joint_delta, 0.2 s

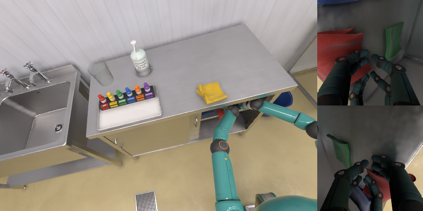R joints 108 47 -72 63 61 -47 -146, 804 -129 566, 58 17 -80, -76 -22 -61, 6, tips 0 -12 146, 12 11 147, -12 10 147. L joints 122 18 -94 37 -114 39 51, 813 -59 571, 65 -17 -74, 72 -17 67, 6, tips 0 12 145, 12 -11 147, -12 -11 147. Torso joints 184. Base. Camera 260 365 1665, 53 6 -85, -17 -97 -18

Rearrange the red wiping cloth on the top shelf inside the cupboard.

R503495500488510495488502t500500500i500500500m500502501 L499500501498501498499502t500500500i500497501m500499500 B500500500
